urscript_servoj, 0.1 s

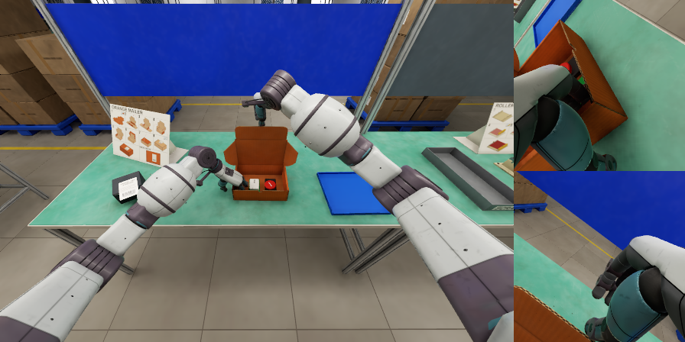R joints 79 25 -53 97 28 -77 45, 855 -17 318, 26 4 -97, 95 15 26, 30, tips 21 33 153, 30 83 155, 5 83 154. L joints 53 31 -39 92 65 -76 -62, 703 118 28, 21 10 -97, 2 99 11, 50, tips 22 -22 153, 30 -92 154, 6 -93 155. Torso joints 515. Base. Head 0 45. Camera 170 0 690, 71 0 -71, 0 -100 0
servoj([1.3874, 0.4428, -0.9253, 1.6881, 0.4842, -1.3460, 0.7773]) # right
rq_move(191) # right
set_thumb([0.021, 0.033, 0.153]) # right
set_index([0.030, 0.083, 0.155]) # right
set_middle([0.005, 0.083, 0.154]) # right
servoj([0.9203, 0.5397, -0.6783, 1.6092, 1.1331, -1.3300, -1.0735]) # left
rq_move(148) # left
set_thumb([0.022, -0.022, 0.153]) # left
set_index([0.030, -0.092, 0.154]) # left
set_middle([0.006, -0.093, 0.155]) # left
set_torso([0.515])
set_base([0.000, 0.000, 0.0000])
set_head([-0.0025, 0.7855])

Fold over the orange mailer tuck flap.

servoj([1.3663, 0.4638, -0.9258, 1.7670, 0.4715, -1.3861, 0.8096]) # right
rq_move(189) # right
set_index([0.030, 0.083, 0.154]) # right
servoj([0.9206, 0.5391, -0.6844, 1.6030, 1.1187, -1.3269, -1.0744]) # left
rq_move(147) # left
set_thumb([0.022, -0.023, 0.153]) # left
set_index([0.030, -0.094, 0.154]) # left
set_middle([0.006, -0.093, 0.154]) # left
set_base([0.000, 0.000, 0.0001])
